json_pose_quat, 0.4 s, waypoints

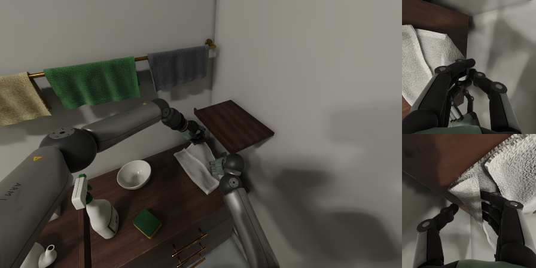R 615 -180 37, 56 0 -83, -3 100 -2, 40, tips 0 -30 145, 23 28 147, 0 28 147, -23 28 146. L 735 -96 139, 29 -55 -79, 28 -74 61, 0, tips 0 7 145, 23 2 144, 0 -10 148, -23 0 144. Base. Head -8 42. Camera 139 -12 706, 73 -10 -67, -14 -99 0
{"right": {"position": [0.615, -0.180, 0.037], "rotation": [0.294, -0.017, 0.956, -0.004], "gripper": 0.040, "thumb": [0.000, -0.030, 0.145], "index": [0.023, 0.028, 0.147], "middle": [0.000, 0.028, 0.147], "ring": [-0.023, 0.028, 0.146]}, "left": {"position": [0.735, -0.096, 0.139], "rotation": [0.312, 0.928, 0.181, 0.093], "gripper": 0.000, "thumb": [0.000, 0.007, 0.145], "index": [0.023, 0.002, 0.144], "middle": [0.000, -0.010, 0.148], "ring": [-0.023, 0.000, 0.144]}, "base": [0.000, 0.000, 0.000], "head": [-0.140, 0.732]}

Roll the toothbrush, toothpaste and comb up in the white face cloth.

{"right": {"position": [0.615, -0.179, 0.037], "gripper": 0.032, "thumb": [0.000, -0.026, 0.145], "index": [0.023, 0.023, 0.147], "middle": [0.000, 0.023, 0.147], "ring": [-0.023, 0.023, 0.146]}, "left": {"thumb": [0.000, -0.003, 0.140], "middle": [0.000, -0.001, 0.144]}}
